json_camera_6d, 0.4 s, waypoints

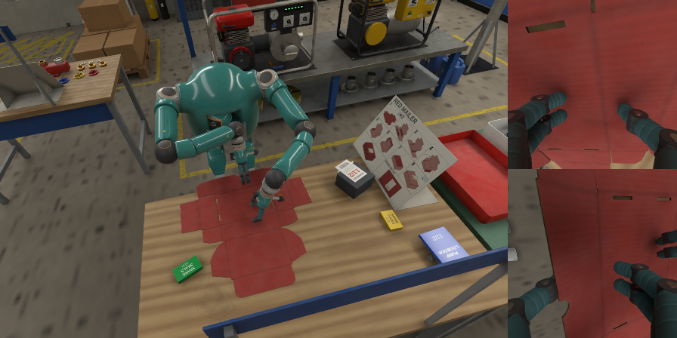R -43 42 1288, 14 89 42, 17 40 -90, 56, tips 0 -40 146, 12 33 146, -12 33 146. L 6 182 1180, -30 61 73, 3 77 -64, 59, tips 0 38 146, 12 -38 147, -12 -38 147. Base. Camera 1812, -8 -67 -73
{"right": {"position": [-0.043, 0.042, 1.288], "rotation": [0.976, -0.200, 0.090, 0.165, 0.400, -0.901], "gripper": 0.056, "thumb": [0.000, -0.040, 0.146], "index": [0.012, 0.033, 0.146], "middle": [-0.012, 0.033, 0.146]}, "left": {"position": [0.006, 0.182, 1.180], "rotation": [0.954, 0.168, 0.247, 0.029, 0.770, -0.637], "gripper": 0.059, "thumb": [0.000, 0.038, 0.146], "index": [0.012, -0.038, 0.147], "middle": [-0.012, -0.038, 0.147]}, "base": [0.000, 0.000, 0.000]}

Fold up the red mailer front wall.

{"right": {"position": [-0.036, 0.053, 1.229], "rotation": [0.975, -0.204, 0.088, 0.174, 0.458, -0.872], "gripper": 0.039, "thumb": [0.000, -0.030, 0.145], "index": [0.012, 0.033, 0.146], "middle": [-0.012, 0.033, 0.146]}, "left": {"position": [0.007, 0.195, 1.196], "rotation": [0.956, 0.165, 0.241, 0.026, 0.774, -0.632], "gripper": 0.065, "thumb": [0.000, 0.045, 0.147], "index": [0.012, -0.035, 0.149], "middle": [-0.012, -0.038, 0.147]}, "base": [0.000, 0.000, 0.000]}
